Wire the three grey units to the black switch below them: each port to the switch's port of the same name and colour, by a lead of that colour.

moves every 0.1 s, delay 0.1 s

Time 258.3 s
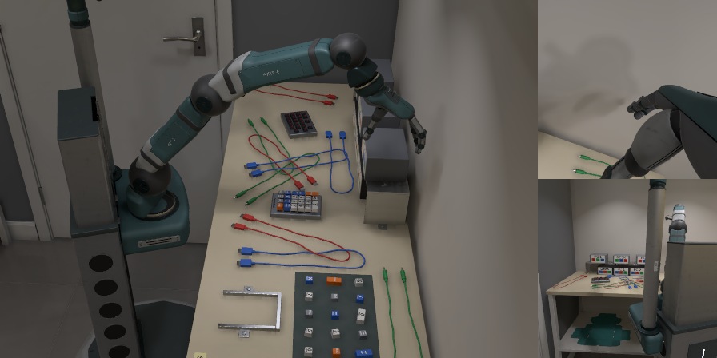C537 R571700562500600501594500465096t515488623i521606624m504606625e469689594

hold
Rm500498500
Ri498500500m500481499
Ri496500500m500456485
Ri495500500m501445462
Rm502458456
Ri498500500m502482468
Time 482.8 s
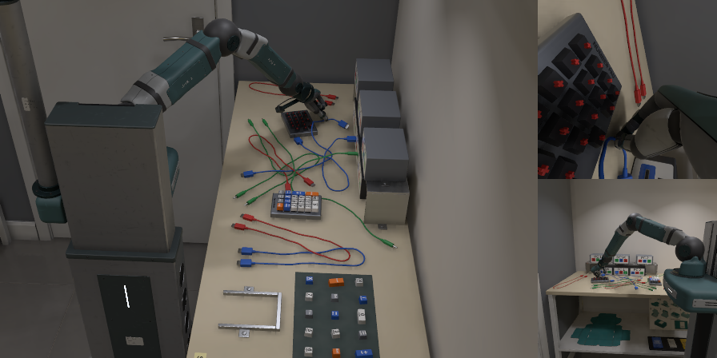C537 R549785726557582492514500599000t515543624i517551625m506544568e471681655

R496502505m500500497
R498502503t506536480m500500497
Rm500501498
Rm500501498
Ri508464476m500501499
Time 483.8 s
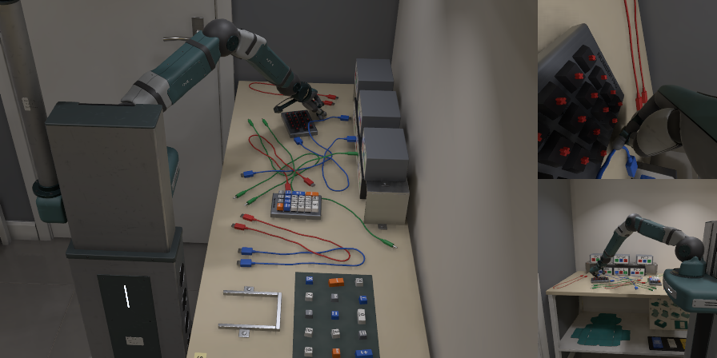C537 R547786728558581493511500599000t509552618i519537618m506545565e471682656

Rt506472506i496533507m500499505
Rm500500506
Rt503491501i498513502m500500502
Rt502494501i499507501m500500502
Rt502494501i499505501m500500502
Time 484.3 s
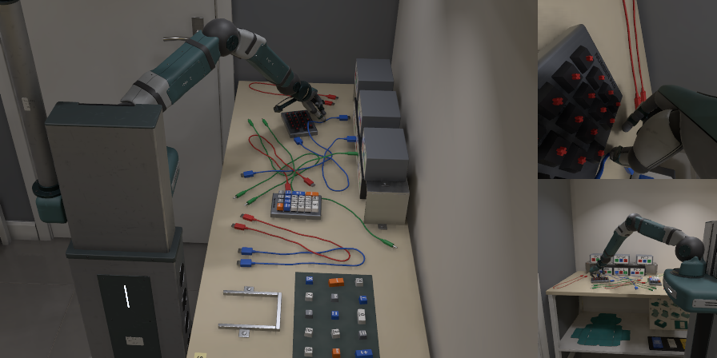C537 R547785729558581493511500599017t514526624i515571626m507544572e471682656

Rt503494501
R500499499i500499500
R500493499i500497499
R500485499t503496500
R500477500t501499500i500497500
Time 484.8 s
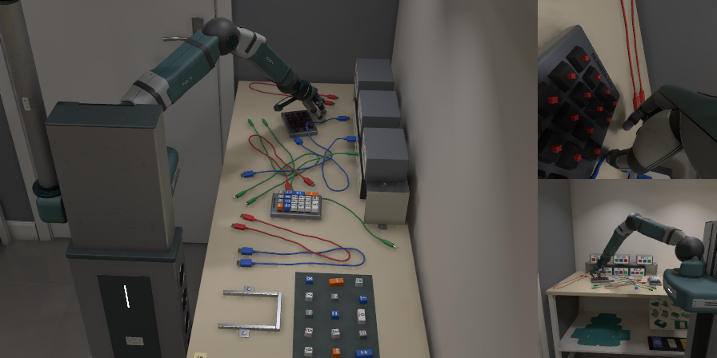C537 R548783728558581493511501599021t516521625i515572625m507544574e470681656

R499475500t499502500
R499478500t498503500
R500484500
hold
Rt500501500
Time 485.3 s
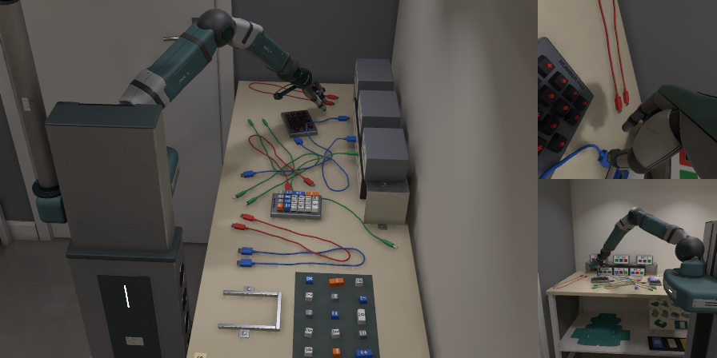C537 R547773728558581493511500599019t515523625i515570626m507544574e468674654

hold
hold
R507498507500498497500t500501500
R513496514500497494500
R517496518500496493500
R516496517500496493500
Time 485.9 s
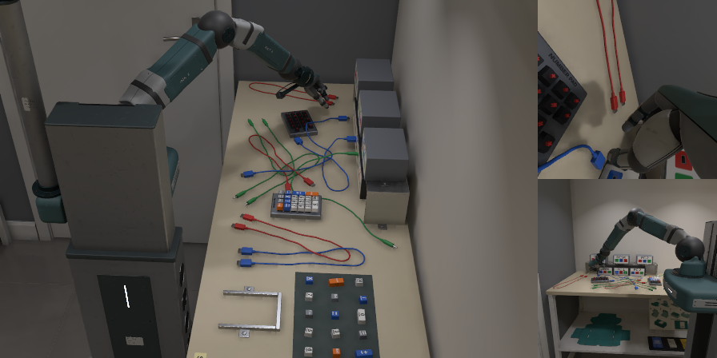C537 R550772731561579494509500600018t515524625i515570626m507544574e469676654

R510497511500497495500
hold
hold
hold
hold
B499500500
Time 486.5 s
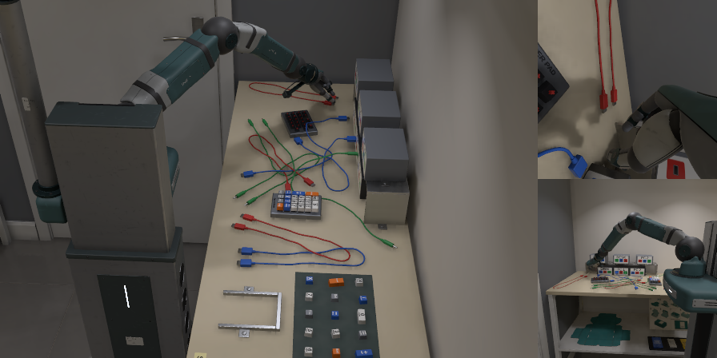C537 R555771736567574497505500600018t515524625i515570626m507544574e470680656

B490500500
B476500500
B463500500
B460500500
B468500500
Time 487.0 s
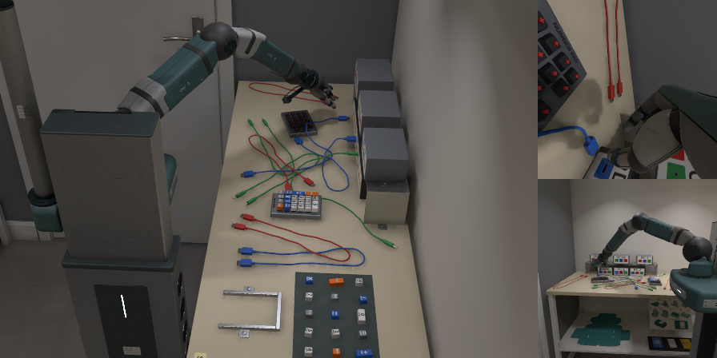C537 R554771725567574497505500600018t515524625i515570626m507544574e470680648

B484500501
hold
hold
hold
hold
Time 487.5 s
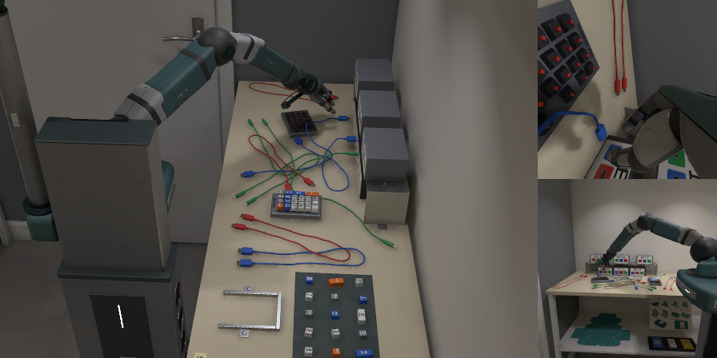C537 R553771720567574497505500600018t515524625i515570626m507544574e469680639

hold
R500500501
hold
hold
hold
R507499505500499498500
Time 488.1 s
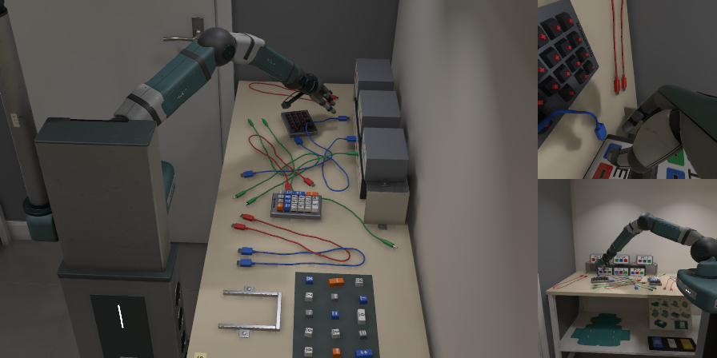C537 R554771719567574497505500600018t515524625i515570626m507544574e469680639

R514497511500498496500
R521499516499497493500
R524502519499496492500
R517510513500497494500
R507516506
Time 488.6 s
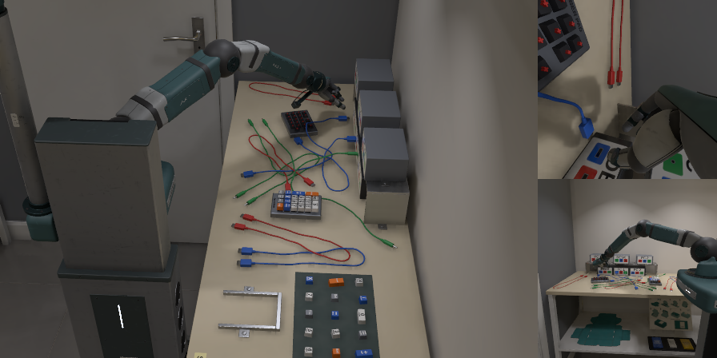C537 R563771726573568499500501600018t515524625i515570626m507544574e472689642

R501512501
hold
hold
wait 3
R499500501
hold
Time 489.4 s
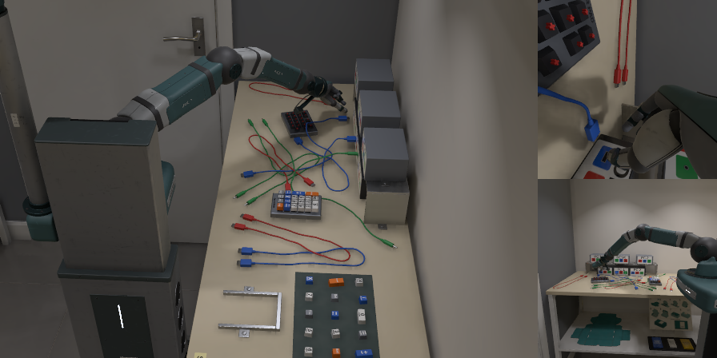C537 R564775727574567500500500600018t515524625i515570626m507544574e473695642

hold
hold
R500508500
R500517500
R500520500
R501517500
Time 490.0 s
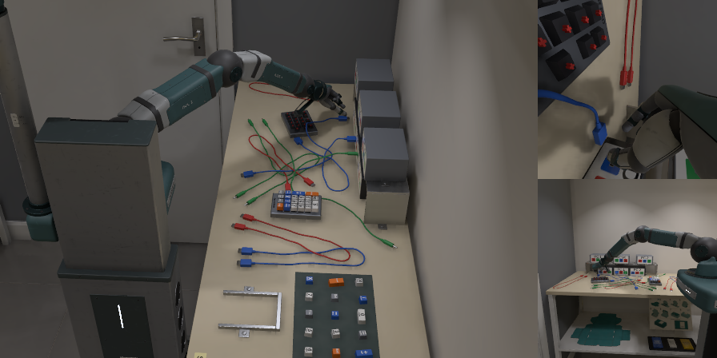C537 R563779727574567500500500600018t515524625i515570626m507544574e473697643

R500515500
R500513500
R499509500
R500503500
hold
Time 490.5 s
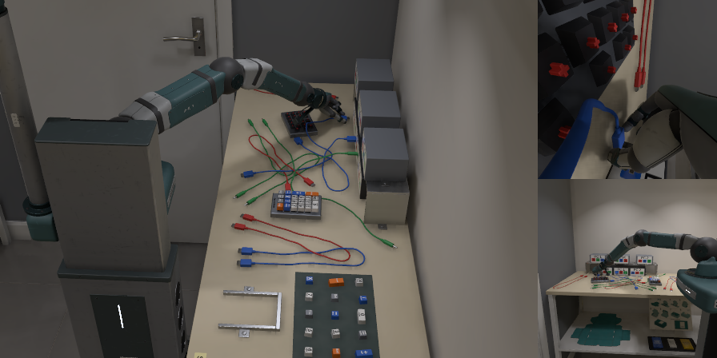C537 R563785727574567500500500600018t515524625i515570626m507544574e474703644

hold
Rt500505500i500493500
hold
Rt500506500i500493500
Rt500505500i501493500m500499501
Rt500505500i501493500
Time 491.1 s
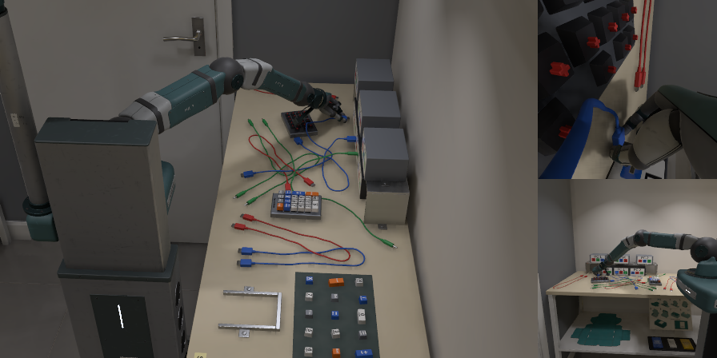C537 R563785727574567500500500600009t515529625i515563626m507544574e474703644

Rt501503499i501494498
Rt501511496i502488495m500500497
Rt502515495i503485494
R498496499t501510497i501492497m500500497
R494489497m500500497
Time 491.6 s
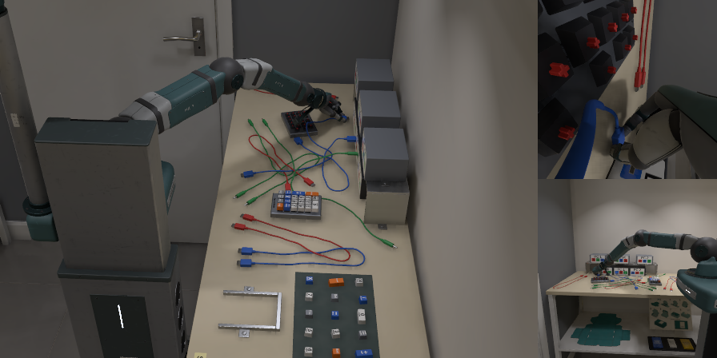C537 R563785727574567500500500600006t515530624i516560625m507544572e474703644

R491482496m500500497
R490479495500499500500m500500497
R492484496
R496492498m500500497
hold
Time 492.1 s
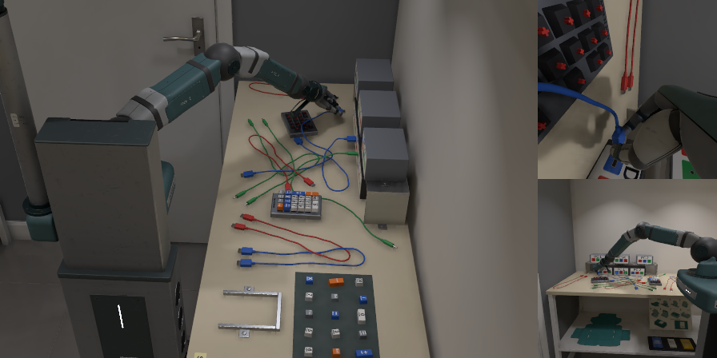C537 R559778725574567501499500600006t515531624i515561625m507544568e472692643

hold
Rm500500497
R501501499501501500500
R503503498503502499500
R504505497505502499500m500501498
R504505497506503499500
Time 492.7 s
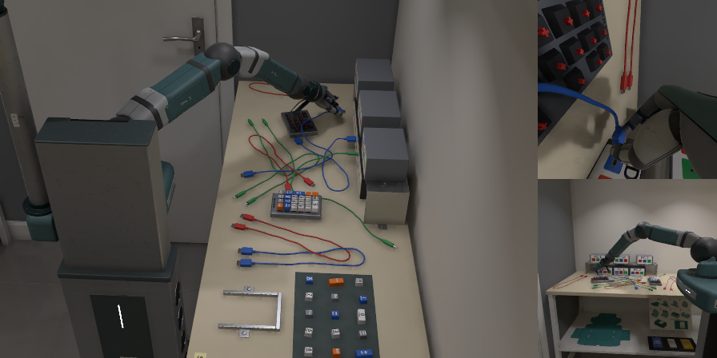C537 R560778725575567501500497600007t515531624i515561625m507544564e472692642

R502504497505502499500
hold
hold
hold
R505500500500501501500
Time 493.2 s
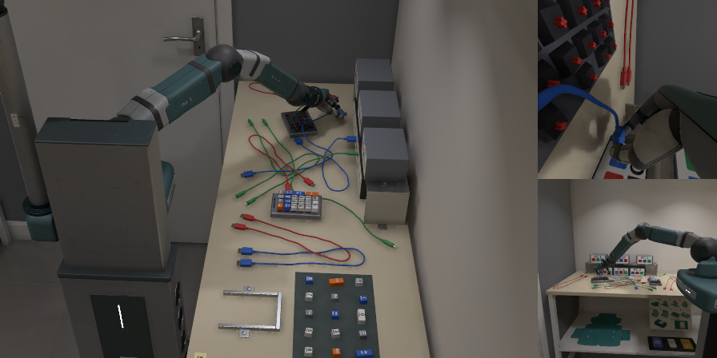C537 R561779724575566503503492600007t515531624i515561625m507545563e473693642

R509500500501502502500
R510501500
R508500500500501501500
R505500499
hold
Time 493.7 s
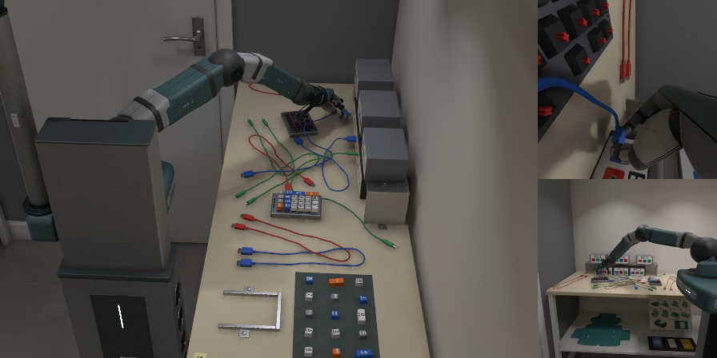C537 R565780724574567502505492600007t515531624i515561625m507545563e474696642

hold
hold
R502499500499500500500
R503499500498499499500
R504499500
R504499500
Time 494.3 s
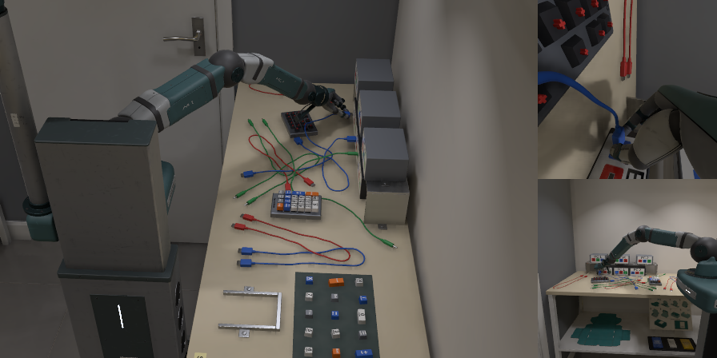C537 R566779724574567501505493600007t515531624i515561625m507545563e474697642

R504499500500501500500
R504500499
R504500499
R504501499t500510497i502489497
Rt500512496i502487496
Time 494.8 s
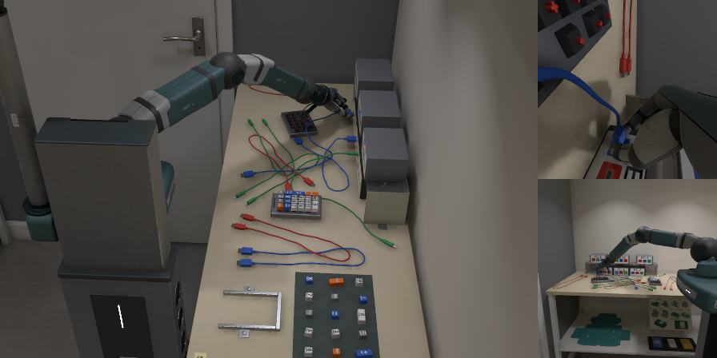C537 R567779724574567500505494600007t516531624i515561625m507545563e475698642

Rt500514496i502485495
Rt501516495i503483494
Rt500517494i503481493
Rt501522492i504477491
Rt502531486i506468484
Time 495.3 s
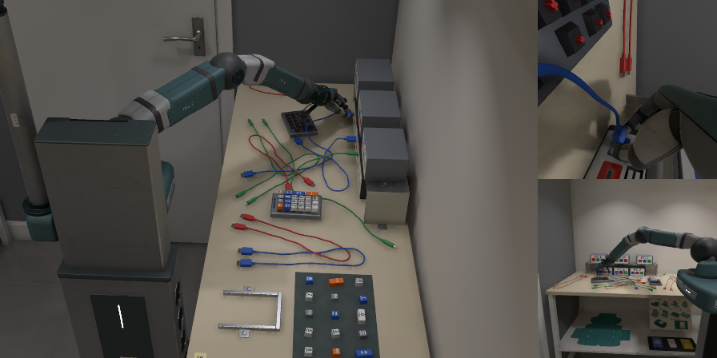C537 R567779724574567500505494600006t516532624i515561625m507545563e475698641

Rt503533486i507467483
R504501498t503532486
R506501497500501500500t503531486
R508501497t502529488i506470486
R509501497t502526489i506472487
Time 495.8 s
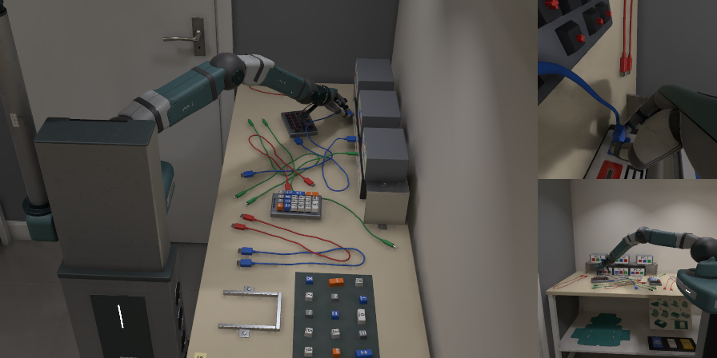C537 R568779723574567500506494600005t516533624i515561625m507545563e475699641

Rt501524490i505473488
Rt501523491i505474489
R507501497501501500500t501522492i505475490
hold
Rt501521492i505476490
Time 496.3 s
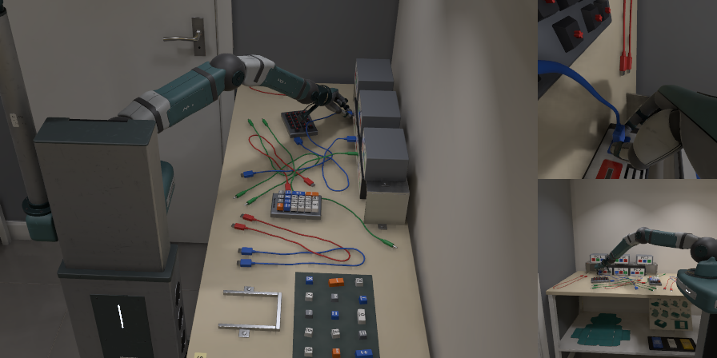C537 R568779723574567500506493600005t516533623i515561626m507545563e475699641

R507501497t500520493
R509502496
R510502496500501500500t500521492i505474489
R511502495t502523492
R512502495t502524491i505472488
Rt502525490i505471487
